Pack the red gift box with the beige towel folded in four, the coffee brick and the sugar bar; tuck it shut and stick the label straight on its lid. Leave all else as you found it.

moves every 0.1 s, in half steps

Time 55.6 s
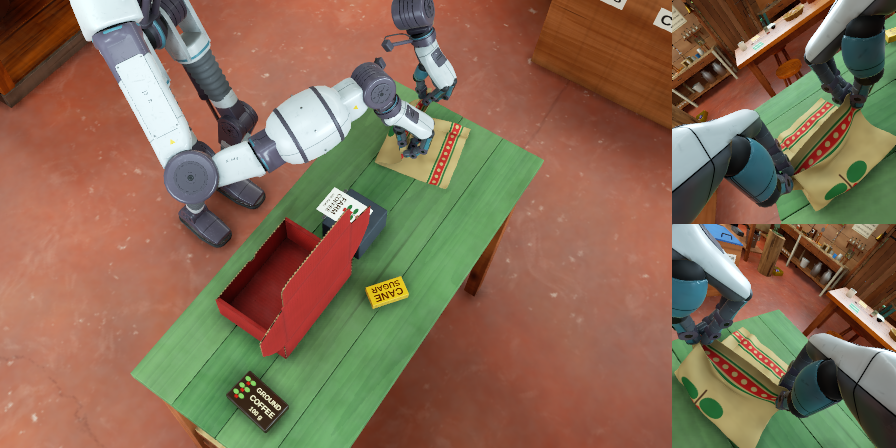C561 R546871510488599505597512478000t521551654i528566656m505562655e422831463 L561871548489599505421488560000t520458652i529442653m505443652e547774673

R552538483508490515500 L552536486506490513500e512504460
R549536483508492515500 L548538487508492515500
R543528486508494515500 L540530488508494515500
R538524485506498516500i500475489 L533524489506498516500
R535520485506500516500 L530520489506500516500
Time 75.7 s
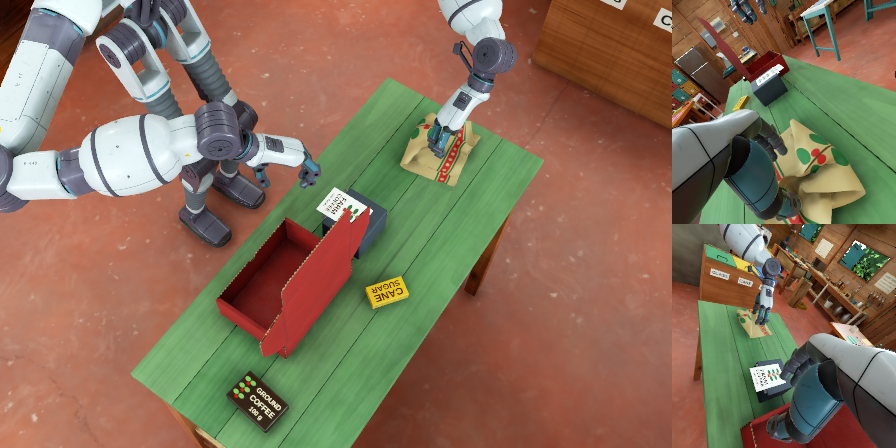C561 R472830461500600500599500516061t522517654i530598654m506598654e336794438 L571880525499600498563502578064t521485654i530400655m506400654e549794642

R569530530500512500500t500510500i500493500m500493500 L504444504499452499500t500492500i500507500m500507500
R587536538500514500500t500512500i500490500m500490500 L511450512499444499500t500489500i500510500m500510500e503454567
R587536538499516499500t499505500i500489500m500490500 L510476515497444500500t500489500i500511500m500511500e501458558
R584538538499516499500t499504500i500495500m500495500e593556509 L511490512497444500500t500498499i500501500m500501500
R583534536499516499500t500499500i500501500m500501500e593550511 L508492512497444500500t501489498i500507499m500503499
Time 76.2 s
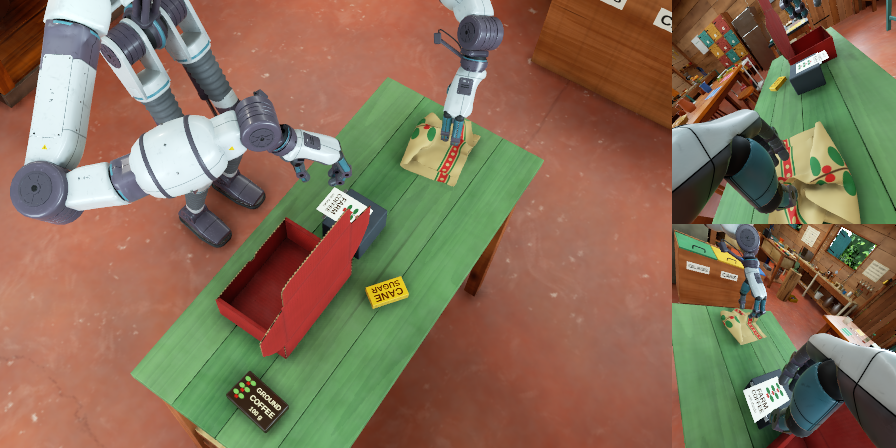C561 R493840470500600501600500503038t521528654i530586655m506586654e360810439 L573872527500600498519502598040t521472653i530412655m506411654e550784657

R581532535499514499500t501508498i500496499m500498499 L508492512497446500500t500499500i500502500m500502500
R579534535499514499500t500501500i500498500m500499500 L508498512497448500500t500498500i500504500m500504500e495484531
R579534535499514499500t500504499 L509500513499448499500t500503501i500499501m500500501e489518533
R579534535499514499500t499498501i500502501m500501501 L510500515499448499500t501489498i500507499m500503499e484542533
R580536536497516500500t500501500i500499500m500499500 L512502516500446497500t500499500i500501500m500502500e484540527
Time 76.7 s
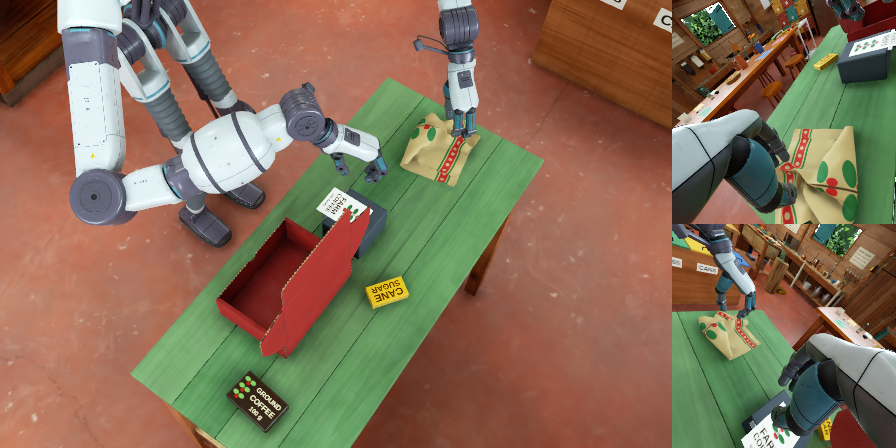C561 R514849479499600501599501490034t522532653i530585655m506586654e383822445 L575871531500600498469502595034t522468653i530415655m506413654e548784665

R583534536499516499500t501510498i500493498m500496499 L513498515499446496500t500495499i500505499m500503499e489528518
R583538536499516499500t500501500i500499500m500498500 L512500513499444496500t499504501i500498501m500501501e492524509
R584536535499516499500t500498500 L513502515500444497500e496526501
R586534537499514499500t499494501 L513500515500444497500e496524493
R584538538499514499500m500501500 L512502516500444497500t500502500i500499500e498522486
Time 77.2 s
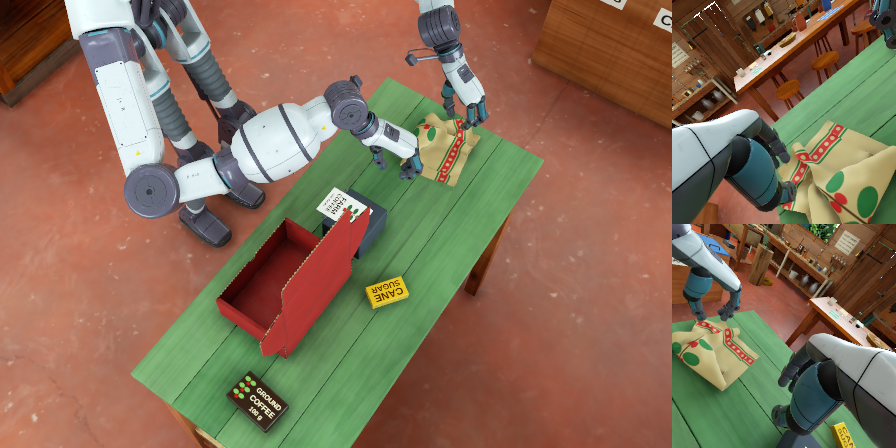C561 R536859489499600501597501475032t521532653i530584655m506584654e406831455 L579871535502600498426503567031t521468653i530416655m506415655e546791667

R579532535497514497500 L512498513500444497500e500520479
R569530530497514497500 L512502516501444499500e502520472
R547520520499510499500 L512502516501444499500e503520468
R519508510 L512502513501444499500e505520463
L508502509503460497500e503514470
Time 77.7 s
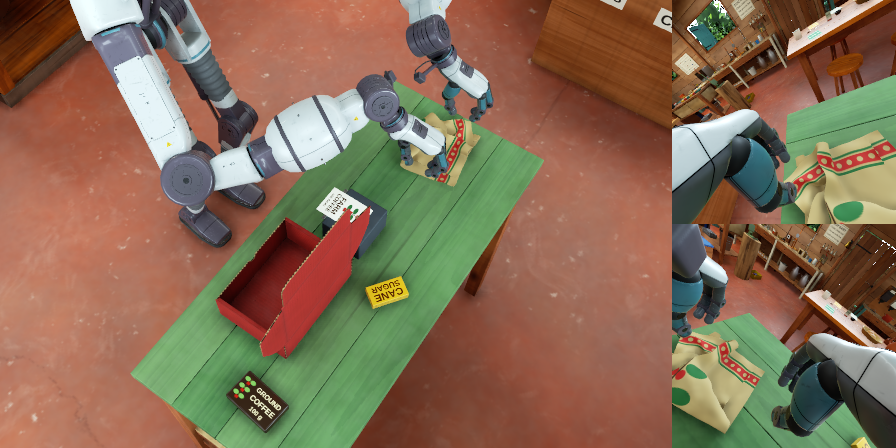C561 R551865495499600501594501466033t521531653i530584655m506585654e420834465 L582872540502600498402503521033t521469653i530416655m506416655e546796661

L503498503503482497500
hold
L500504503
hold
hold
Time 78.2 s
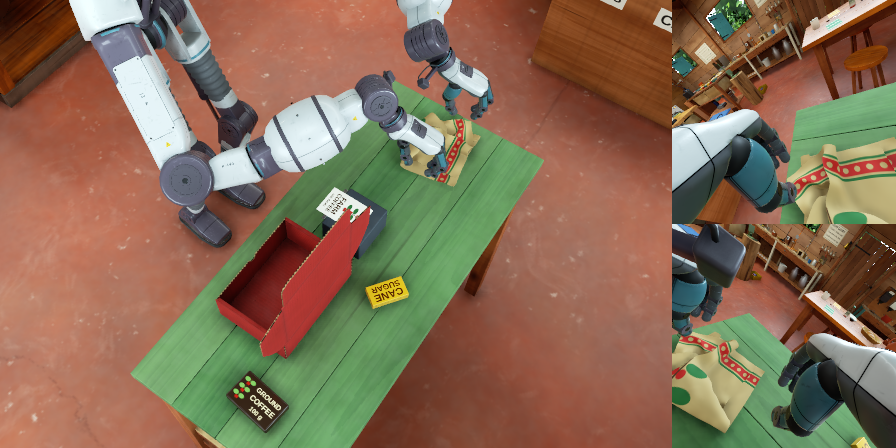C561 R551865495500600500594500466033t521531653i530584655m506585654e420834465 L583871540504600500401504513033t521469653i530416655m506416655e546797659

R501500499
R504498499
hold
hold
R500502500
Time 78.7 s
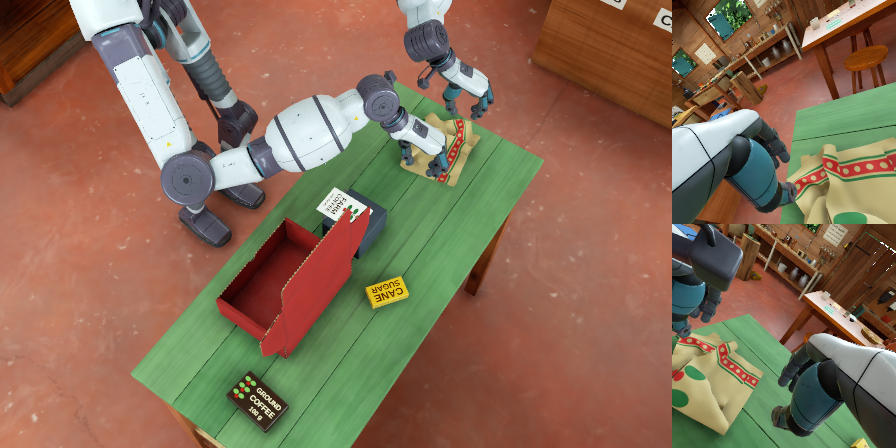C561 R552865495500600500594500466033t521531653i530584655m506585654e421834465 L583871540504600500401504513033t521469653i530416655m506416655e546797659

hold
L499504501
L494522505
L491538508500498500500
L490544509
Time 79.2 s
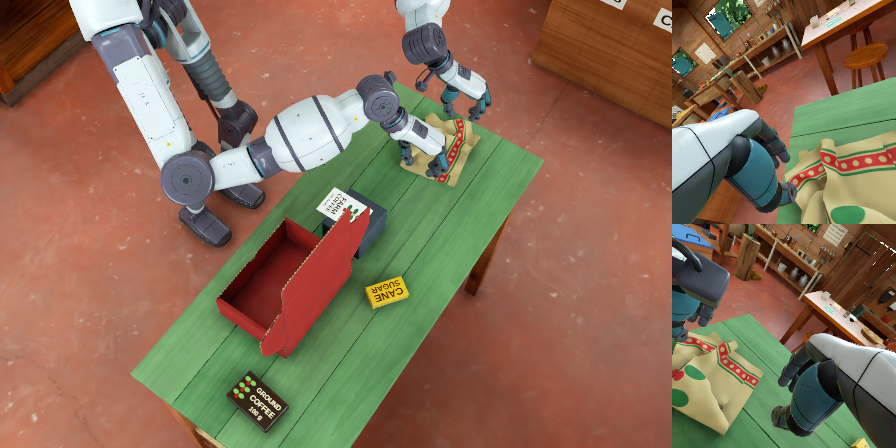C561 R551865495500600500594500466033t521531653i530584655m506585654e421834465 L582876541504600500401503512033t521469653i530416655m506416655e545799659

L493538507
L494532505
L496528501e499506496
L499526499
L500524500
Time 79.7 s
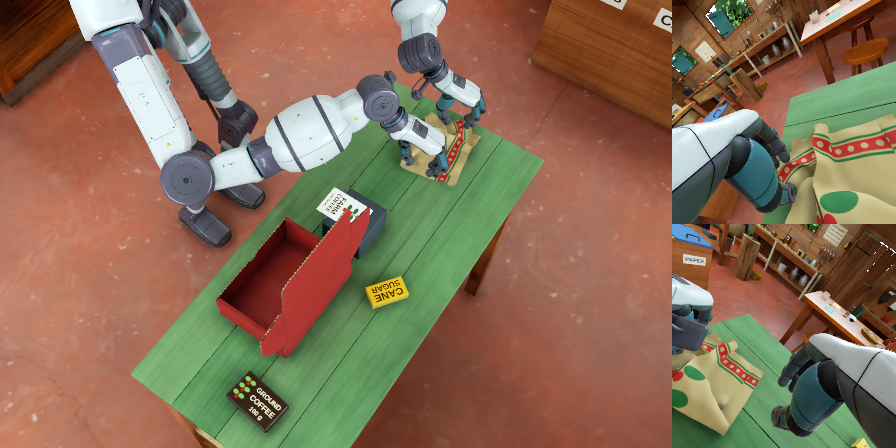C561 R551865495500600500594500466033t521531653i530584655m506585654e421834465 L580885542504600500401504512033t521469653i530416655m506416655e544802659

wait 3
L500506500
Lt500500501
Lt500498501i500504500m500503500
Lt500496501i500506500m500506500
Lt500494500i500506500
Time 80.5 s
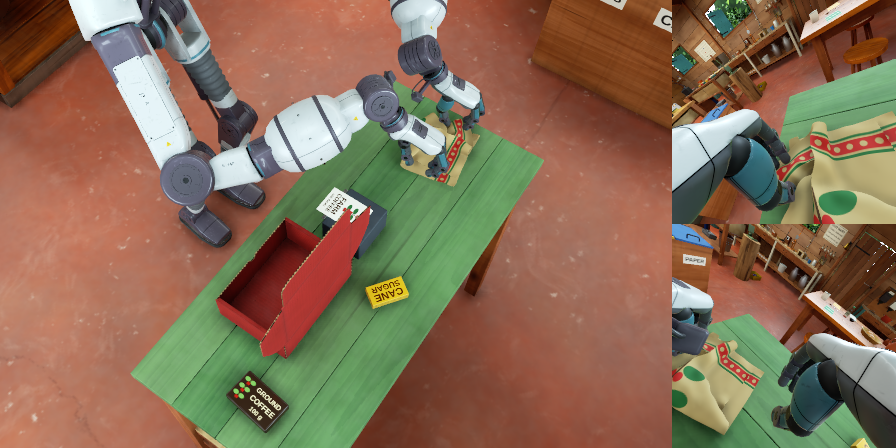C561 R551865495500600500594500466033t521531653i530584655m506585654e421834465 L580885542503600500401503512029t521468654i530419655m506418655e544803659

L501506501t500493500i500506500m500506500
Lt500493500i500506500m500506500
Lt500494500i500506500m500506500
Lt501493499i500507499m500506499
Lt501493499i500507499m500506499
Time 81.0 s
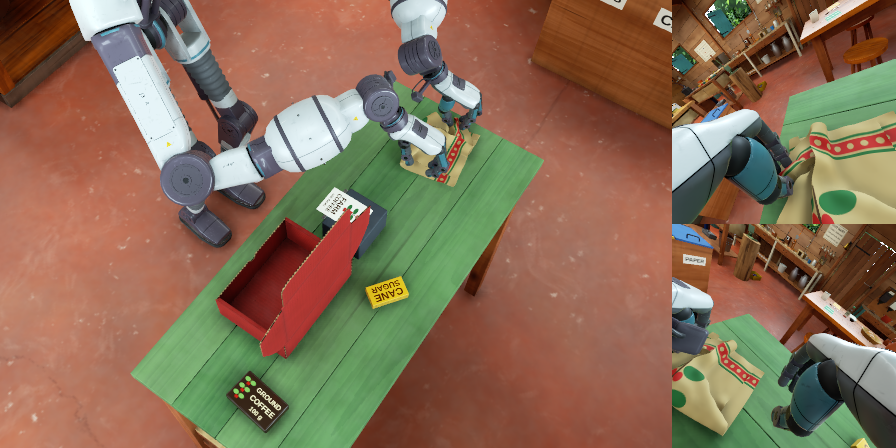C561 R551865495500600500594500466033t521531653i530584655m506585654e421834465 L580885542503600500401503512011t521460654i530428655m506428655e544803659

Lt501493500i500506500m500505500
Lt500495500i500504500m500504500
Lt500495500i500505500m500505500
Lt500493499i500506499m500505500
Lt500498499i500507499m500505500
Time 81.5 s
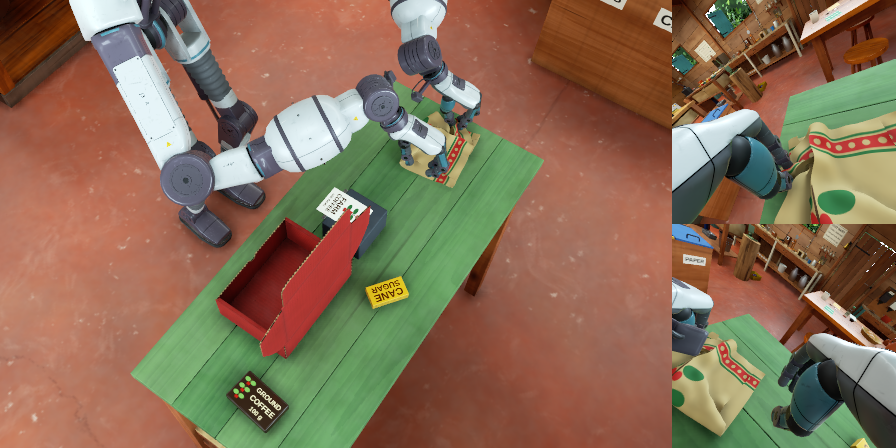C561 R551865495500600500594500466033t521531653i530584655m506585654e421834465 L580885542503600500401503512001t521455654i530433656m506434655e544803659

Lt500494498i500504498m500501499
Lt502482494i499513495m501505497
Lt503470489i498519491m501508495
Lt504463485i498522489m501511494
hold
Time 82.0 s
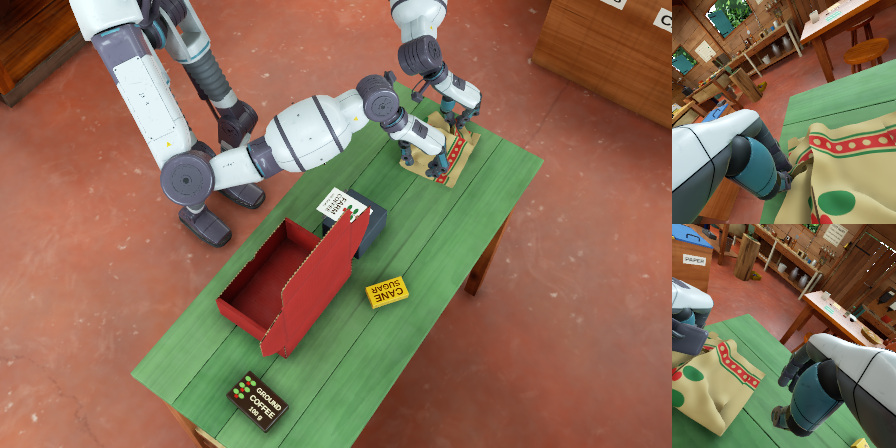C561 R551865495500600500594500466033t521531653i530584655m506585654e421834465 L581886542504600500401504512000t520454654i527436655m506437654e544803659

hold
hold
Li497523490m501510495
hold
hold
